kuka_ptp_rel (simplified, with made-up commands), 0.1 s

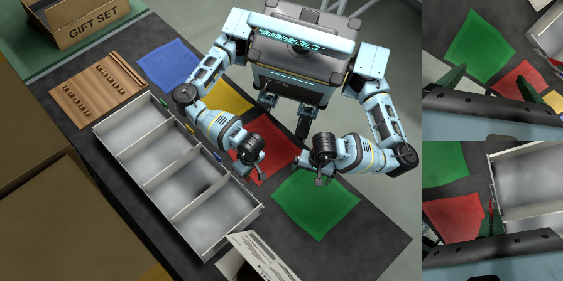R joints 112 17 -79 90 87 -100 10, 507 -43 137, -1 0 -100, 89 -46 -1, 4. L joints 107 35 -61 106 91 -115 70, 469 171 207, 0 0 -100, 0 -100 0, 110. Torso joints 424. Base. Camera 1140 69 1479, -46 -18 -87, -36 93 0

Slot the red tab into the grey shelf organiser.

R: PTP_REL {A1 -0.43, A2 -1.18, A3 -0.43, A4 -1.77, A5 -0.67, A6 0.62, A7 -0.64}
R: GRIP(0.0)
